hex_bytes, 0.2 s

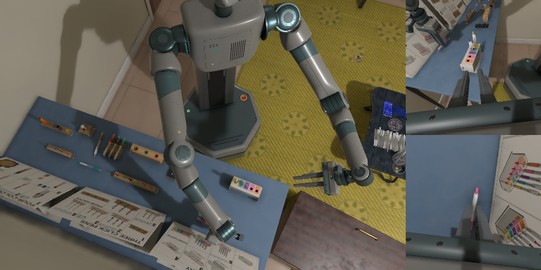R -15 1527 93, -20 97 11, -51 -1 -86, 9. L 350 1376 269, -82 58 2, 3 0 100, 20. Base. Camera 1552, -4 94 33, 100 4 0

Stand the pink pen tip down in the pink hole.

7F87805988128AE896FFF800800800800800800D7F800800800
